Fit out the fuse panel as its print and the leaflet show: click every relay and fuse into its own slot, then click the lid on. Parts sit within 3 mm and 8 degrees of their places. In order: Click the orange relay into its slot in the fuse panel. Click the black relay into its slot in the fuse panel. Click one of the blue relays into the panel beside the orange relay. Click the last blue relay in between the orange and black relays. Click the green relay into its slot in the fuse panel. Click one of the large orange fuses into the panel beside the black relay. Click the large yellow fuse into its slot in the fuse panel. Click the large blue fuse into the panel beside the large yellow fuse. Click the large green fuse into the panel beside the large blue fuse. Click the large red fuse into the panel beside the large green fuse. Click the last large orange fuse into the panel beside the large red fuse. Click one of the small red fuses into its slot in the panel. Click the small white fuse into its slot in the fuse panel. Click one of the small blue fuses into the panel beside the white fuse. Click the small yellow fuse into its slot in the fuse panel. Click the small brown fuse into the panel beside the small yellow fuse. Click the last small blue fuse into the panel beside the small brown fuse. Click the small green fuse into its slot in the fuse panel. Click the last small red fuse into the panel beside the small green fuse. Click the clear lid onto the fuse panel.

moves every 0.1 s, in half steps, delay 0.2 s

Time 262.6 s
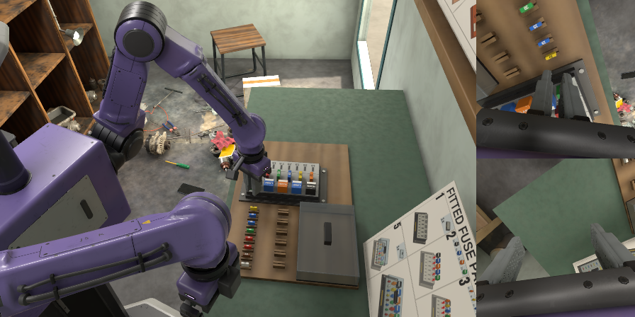C544 R482657320500600500548500588094e404596291 L498706425500600500431500572015e450583422

L490504437500548500500
L490508437498548499500
L491510440498546499500
L491514440497546501500
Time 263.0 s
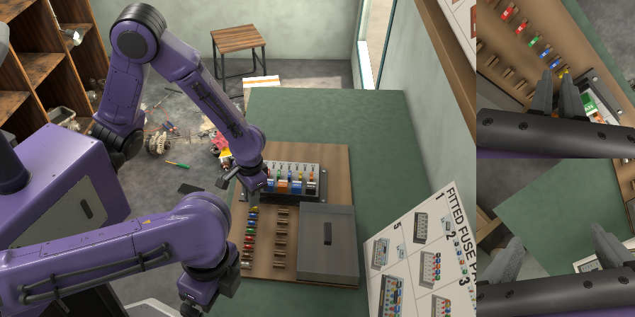C544 R482657320500600500548500588094e404596291 L497706415500600501453499588015e449583420

L490518441499548502500
L491526444500548500500
L493534449500548500500
L496542459498546499500
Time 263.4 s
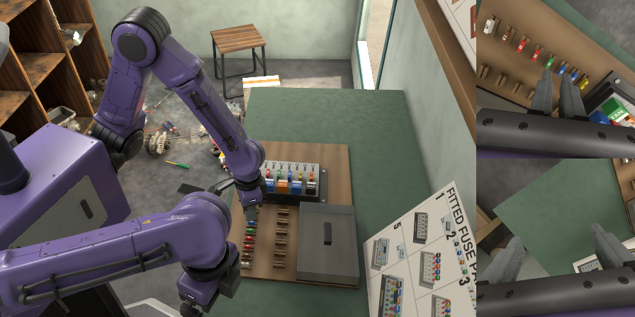C544 R482657320500600500548500588094e404596291 L495708406500600500475500597015e451584418

L495550472498544499500
L496550483498532499500
L499546493500518500500
L499530497
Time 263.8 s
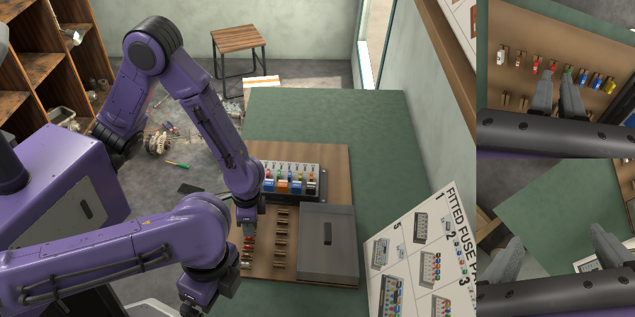C544 R482657320500600500548500588094e404596291 L494715397500600500506500600015e457587415

L498516499500502500500
hold
hold
hold
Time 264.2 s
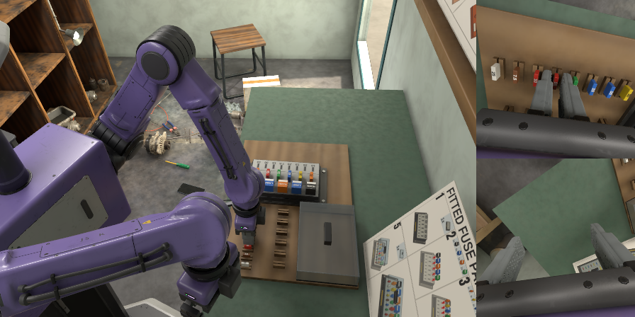C544 R482657320500600500548500588094e404596291 L494721396500600500514500599015e462591413

hold
L500500500500500500485
hold
hold
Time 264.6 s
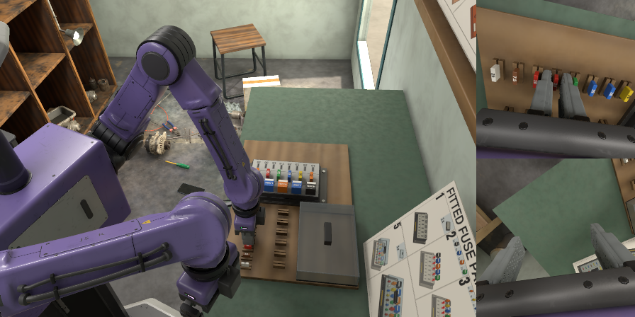C544 R482657320500600500548500588094e404596291 L494722397500600500514500599015e462591413

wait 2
L500498500
L500486500
L500466500500496500500e477482523
L506446507500488500500e463472530
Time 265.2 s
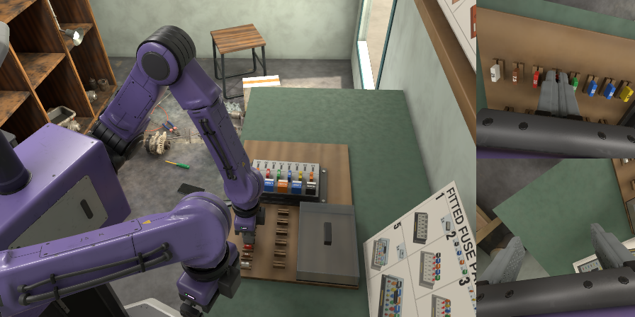C544 R482657320500600500548500588094e404596291 L494722397500600500515500599004e462591413

L515432515500474500500
L526432531500462500500
L538442542500456500500
L547456553500454500500
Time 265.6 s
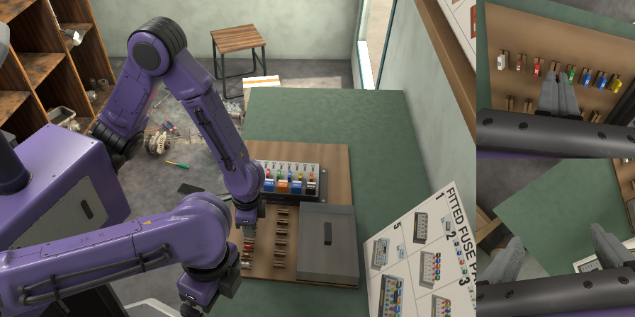C544 R482657320500600500548500588094e404596291 L495714397500600500508500600004e457587417

L553470559500454500500
L558480564500454500500
L557488565500454500500
L559492566502452501500
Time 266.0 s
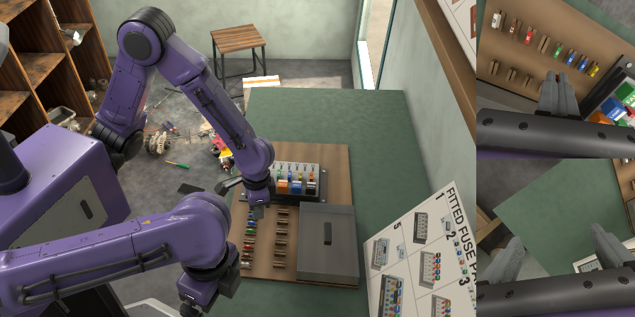C544 R482657320500600500548500588094e404596291 L502706405500600500482500598004e453584421

L559496566502452501500
L559498566501454498500
L559500566501454498500
L559500566501454498500
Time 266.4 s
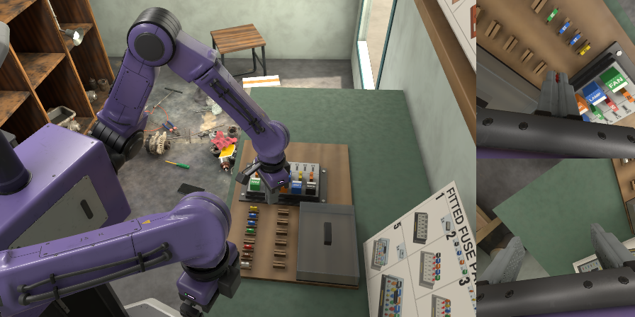C544 R482657320500600500548500588094e404596291 L511704415500600500459500591004e456586423

L559500566500454500500
L557500565500454500500
L559500566500454500500
L559500566501454498500
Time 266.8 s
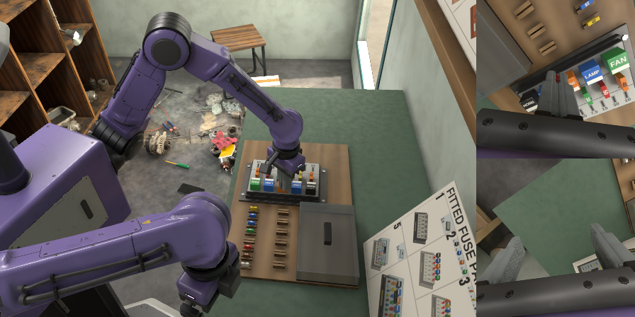C544 R482657320500600500548500588094e404596291 L522704428500600499433500574004e462590425

L559500566503454499500
L557502565503454499500
L557504565501454498500
L554512562501454498500
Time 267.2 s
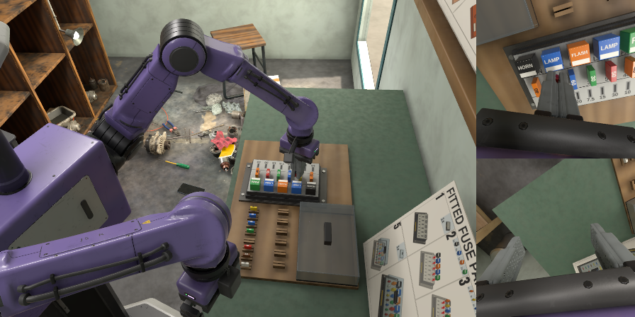C544 R482657320500600500548500588094e404596291 L532704439500600499416500554004e468595427

L549524558501456498500
L540534545500462500500
L523540527500474500500
L512536512501484498500
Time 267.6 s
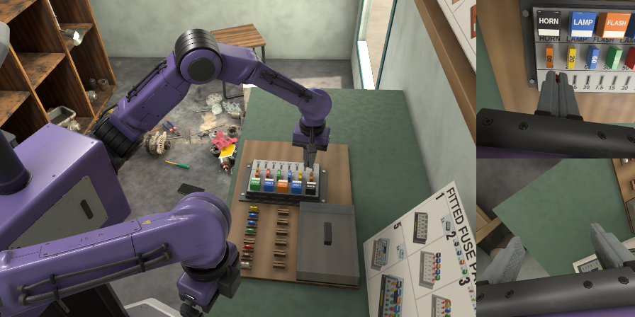C544 R482657320500600500548500588094e404596291 L541706449500600500404500529004e475603430

L503526503
L500516500
L498512499
L498512499
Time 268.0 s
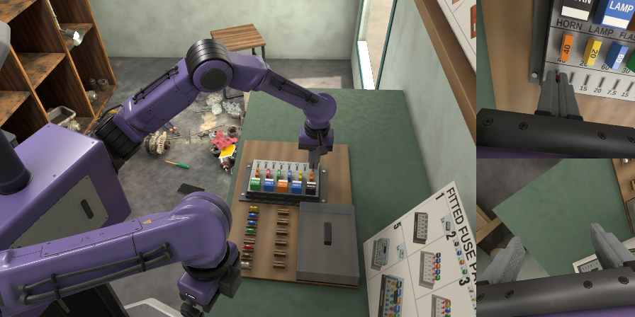C544 R482657320500600500548500588094e404596291 L544712453500600500401500517004e479609431

L500516500
L500516500
hold
hold
